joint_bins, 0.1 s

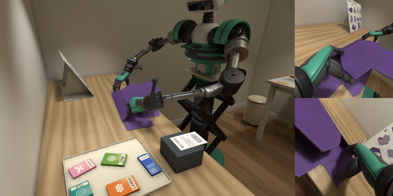R joints 41 67 -59 106 52 -39 21, 495 -258 18, 5 1 -100, 92 39 5, 85, tips 12 -4 124, 21 96 125, 4 96 125, -12 97 122, -28 97 106. L joints 50 39 -53 67 118 -62 -19, 520 111 67, -46 -64 -62, -81 58 0, 96, tips 15 12 123, 24 -104 125, 7 -106 125, -10 -40 66, -21 -39 59. Torso joints 293. Base. Camera 857 893 475, -40 -83 -39, -90 43 1

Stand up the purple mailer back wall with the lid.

128 128 128 128 128 128 128 222 129 128 128 128 128 128 128 128 128 128 128 128 128 128 128 130 125 128 122 128 126 126 255 128 128 128 128 128 128 128 128 128 128 128 128 128 128 128 128 128 128 128
